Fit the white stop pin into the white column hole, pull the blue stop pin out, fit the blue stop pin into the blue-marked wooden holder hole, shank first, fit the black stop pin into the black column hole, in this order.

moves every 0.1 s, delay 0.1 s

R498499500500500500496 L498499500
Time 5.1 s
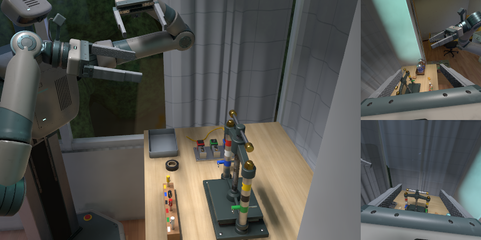C532 R467588461593527524524506403128e393632388 L467583526531540414405509470128e495615617

R499503500502500501500
R500509499505501503489
R503522498512502507500
R506536498520504512487
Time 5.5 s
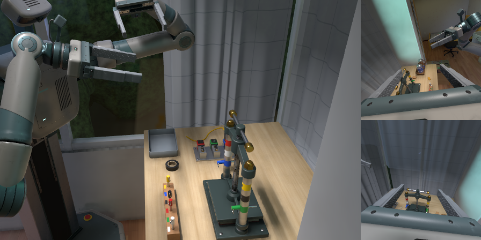C532 R468590460593528525523511403113e393634388 L467583526531540414405509470128e496615617

R508551497528505517500
R510560497533507521487
R510566496536508523500
R511568496537509524487
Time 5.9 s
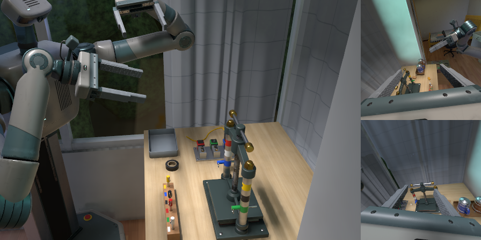C532 R471605459588536529513540409087e393644390 L467583526531540414405509470128e496615617

R511569496536511525500
R511569496535512526487
R510569496534513527500
R510569496533514527487
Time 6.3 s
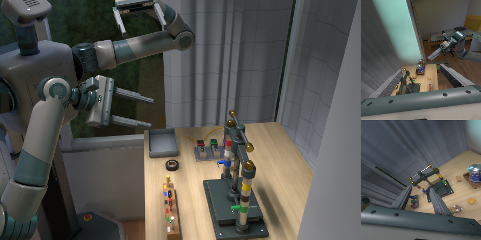C532 R475629458580548537485575435061e390665394 L467583526531540414405509470128e496615617

R510569496532515528500
R510568496531516529491
R510568496530517529500
R510568496529518530495
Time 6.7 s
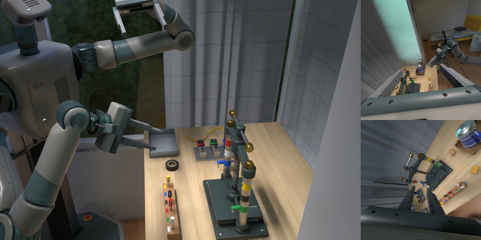C532 R478648457571557542456582464039e388675398 L467583526531540414405509470128e496615617

R510568496527519530500
R510568495526520531497
R510568495524521532500
R510568495523521532500
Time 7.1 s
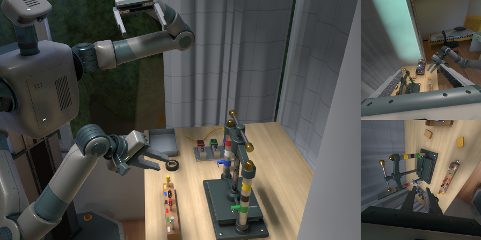C532 R482669455560565547427568499031e386685404 L467583526531540414405509470128e496615617

R510568495522522532500e504522522
R510567495521523532500e506520522
R509566495519523532500e508517522
R508562495517522531500
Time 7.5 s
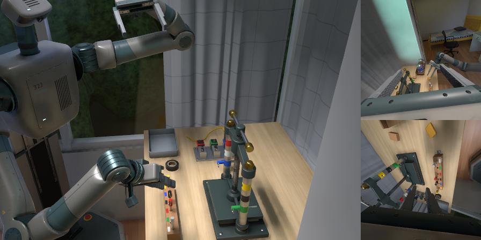C532 R486693454545573552411530535031e387694411 L467583526531540414405509470128e496615617

R506552497514519526500
R504539497510514520500
R502524499506509513500
R501512499 L498499500
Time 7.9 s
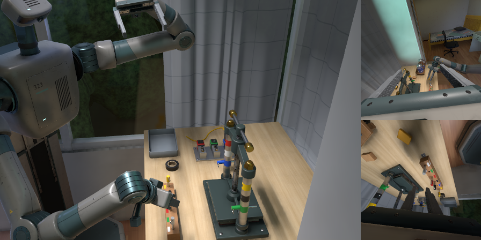C532 R488707453536575555414504551031e388696415 L467583526531540414405509470128e496615617

hold
hold
hold
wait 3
R498498500
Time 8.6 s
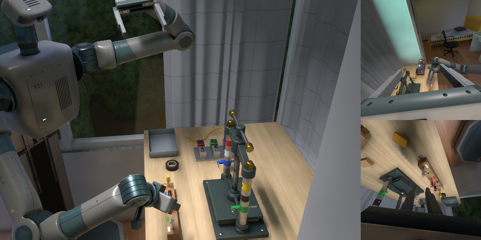C532 R489709453535576555416500554031e389696416 L467583527531540414405509470128e495615617

hold
R497498500
hold
hold
hold
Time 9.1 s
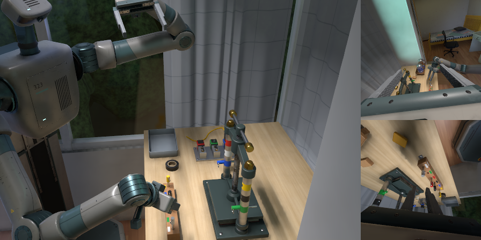C532 R488709453535576555416500554031e389696416 L467583527531540414405509470128e495615617

R499500500
R499504500
R499512501
R499525504
R500536505
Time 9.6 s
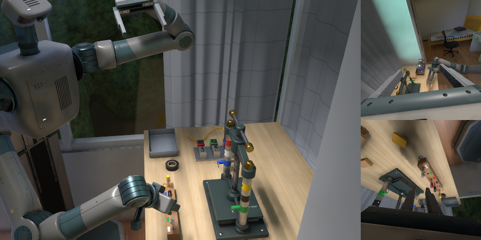C532 R488712453535576555416500554031e388697417 L467583527531540414405509470128e495615617

R500541505
R500539503
R499533502
R499525501
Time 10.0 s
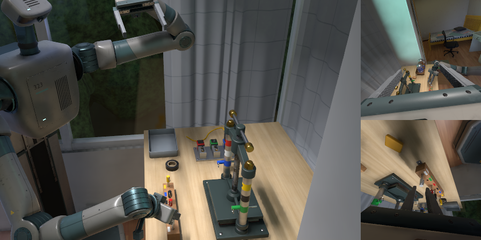C532 R489724454534576555416500554031e385702419 L467583527531540414405509470128e495615617

R498515500
hold
hold
hold
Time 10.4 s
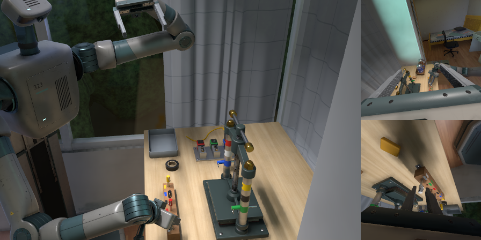C532 R488728454535576555416500554031e384703420 L467583527531540414405509470128e495615617

R499500500500500500469
hold
hold
hold
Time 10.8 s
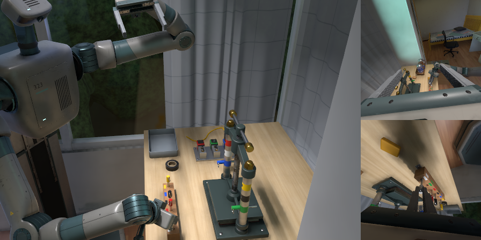C532 R488728454535576555416500554013e384703420 L467583527531540414405509470128e496615617

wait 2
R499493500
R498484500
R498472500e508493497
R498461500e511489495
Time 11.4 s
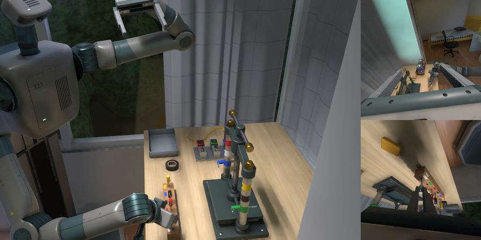C532 R488726454535576555416500554013e384703420 L467583526531540414405509470128e496615617

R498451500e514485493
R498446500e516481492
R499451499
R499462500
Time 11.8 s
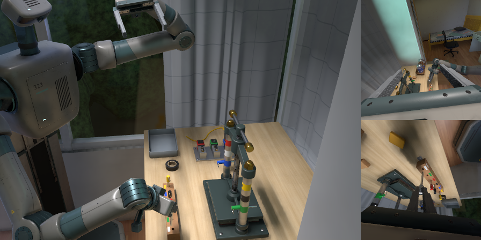C532 R488710454535576554416500554013e389697417 L467583527531540414405509470128e495615617

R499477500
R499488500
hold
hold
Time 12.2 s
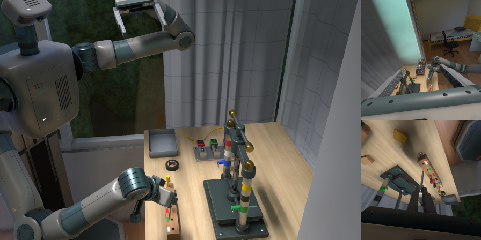C532 R488705454535576555416500554013e391695416 L467583527531540414405509470128e496615617

hold
hold
R500499504498497498500
R501499509495493495500
R504499519489486490500
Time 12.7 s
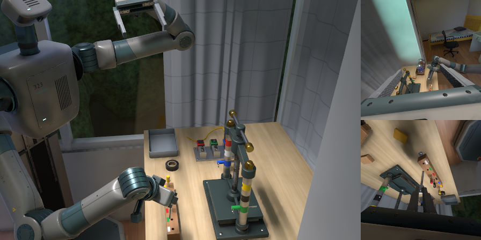C532 R489704455534577554414502551013e391694416 L467583526531540414405509470128e495615617

R506500528484479486500
R509500536479473482500
R511500540477469480500
R512499541475468479500
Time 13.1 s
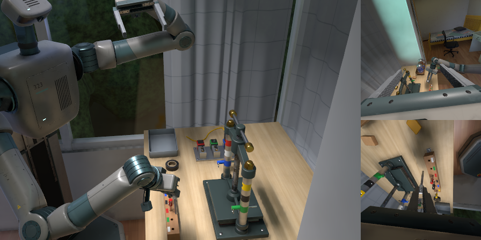C532 R491705463535580549407521531013e394693418 L467583527531540414405509470128e495615617

R512500542475467479500
R512499543475467479500
R512499543475466479500
R513498544475466478500
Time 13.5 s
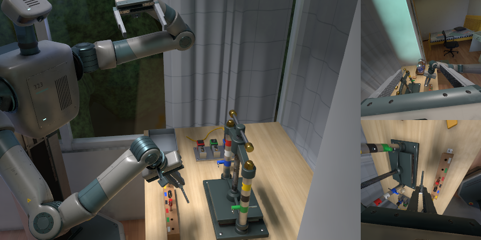C532 R496705478538584538413547483013e402689421 L467583527531540414405509470128e495615617

R513498543475466478500
R513498543475466478500
R513497544476466478500
R513497544475467478500
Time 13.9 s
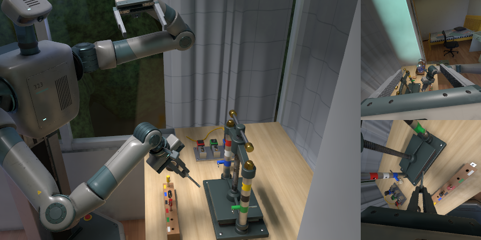C532 R499705490544584531436554445013e407686424 L467583527531540414405509470128e496615617

R513497545476467478500
R514497545475466478500
R515497544475466479500
R518497543476468480500
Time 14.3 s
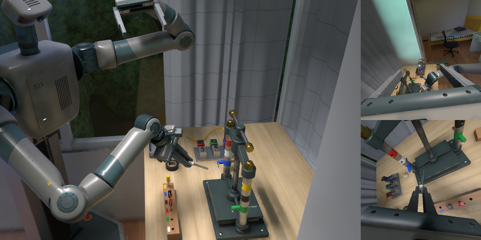C532 R504704504553580527474546415013e413682428 L467583527531540414405509470128e496615617

R521497539479471482500
R523497529485480487500
R522498517492488492500
R515498507
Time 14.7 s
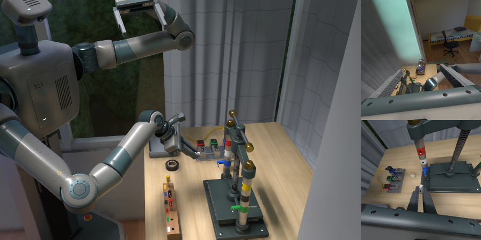C532 R512704516560576526508527404013e421676434 L467583527531540414405509470128e496615617

hold
hold
hold
hold
hold
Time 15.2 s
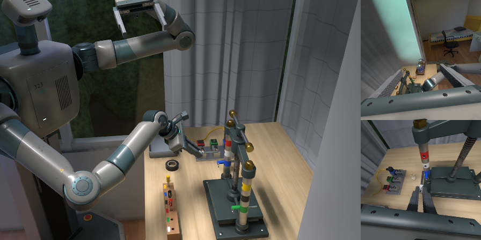C532 R514704517560575527511526404013e421675435 L467583527531540414405509470128e496614617

R499499500
R501499499
R503499498
R505498498
R506498497
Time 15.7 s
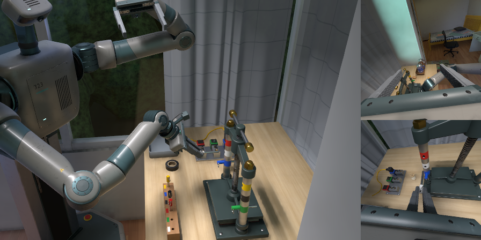C532 R515704517560575527511526404013e422675435 L467583527531540414405509470128e496615617

R507498497500501499500
R507499497
R506499498
R506498498
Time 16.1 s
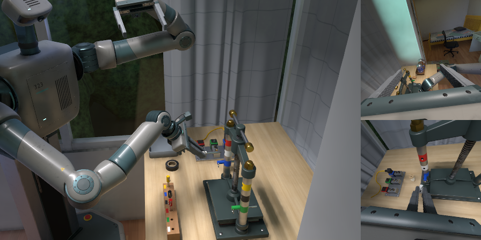C532 R518704516561575527510526404013e422675436 L467583527531540414405509470128e496615617

R506498499
R507498500
R507498501
R507499501
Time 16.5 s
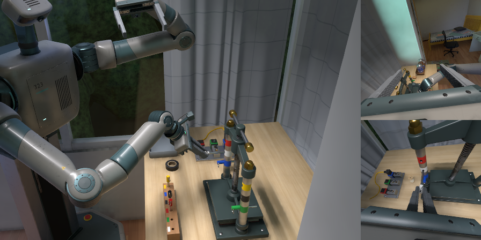C532 R520704516561575526510526404013e423674437 L467583527531540414405509470128e496615617

R506499501
R506498501
R506498500
R507498500
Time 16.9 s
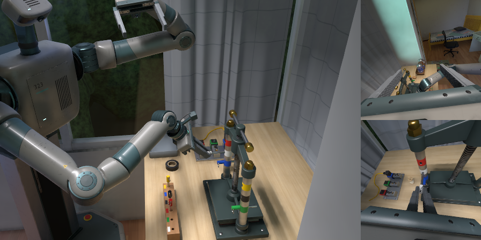C532 R523704516561575526509526404013e424673439 L467583527531540414405509470128e496615617

R507498500
R507498501
R507498501
R506498501
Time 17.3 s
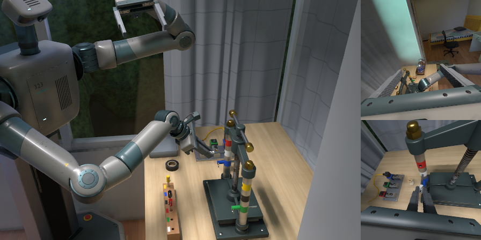C532 R525704517561575526510526404013e426672440 L467583527531540414405509470128e496614617

R506498501
R506498501
R507498500
R507498500
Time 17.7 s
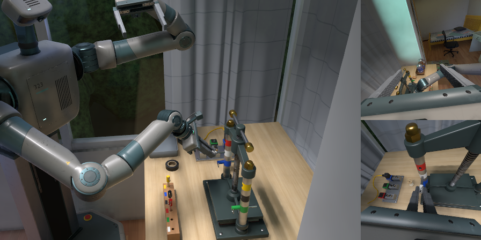C532 R527704517561575526510526404013e427671441 L467583527531540414405509470128e496614617

R508498501
R507498501
R508498501
R508498501
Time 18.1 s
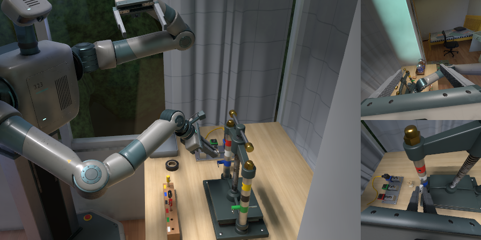C532 R530704517561575526510526404013e427671443 L467583527531540414405509470128e496615617

R507498501
R507498501
R507498501
R507498501
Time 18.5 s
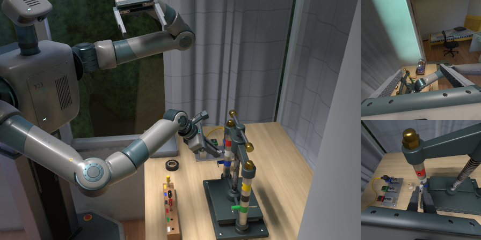C532 R532704517561575526510526404013e429670444 L467583527531540414405509470128e496614617

R507498501
R507498501
R507498501
R506498501
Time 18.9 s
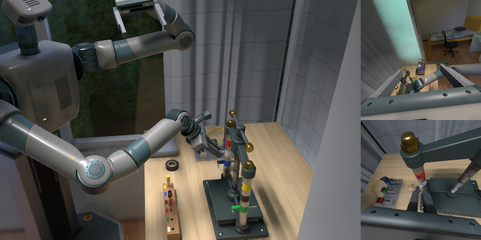C532 R535704518561575526510526404013e430669446 L467583527531540414405509470128e496614617

hold
hold
hold
hold
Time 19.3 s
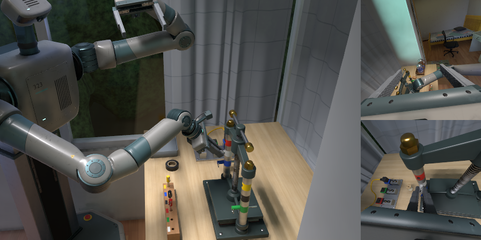C532 R535704518561575526510526404013e430669447 L466583526531540414405509470128e496615617

R501498500
R501498500500500499517
hold
hold
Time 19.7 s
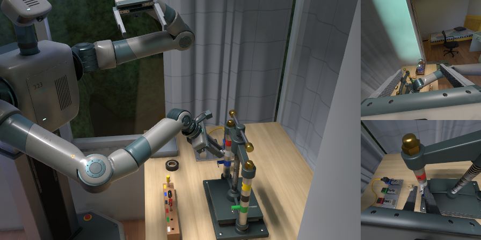C532 R536703518561575526510526404030e430668447 L467583527531540414405509470128e495615617

hold
hold
hold
R497499499
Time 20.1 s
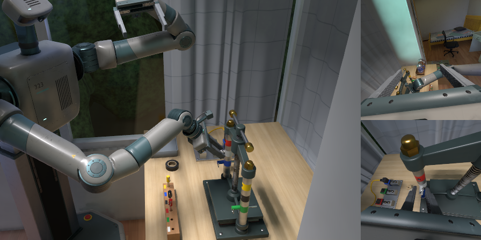C532 R536704518561575526510526404030e430669447 L467583527531540414405509470128e496614617

hold
hold
hold
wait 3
R493499499
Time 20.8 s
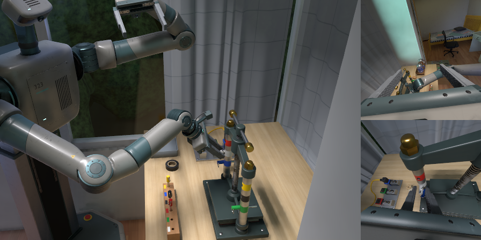C532 R536704518561575526510526404030e430669446 L467583527531540414405509470128e496614617

R485499499
R472502497498500498500
R464506496494500495500
R472516496488501489500
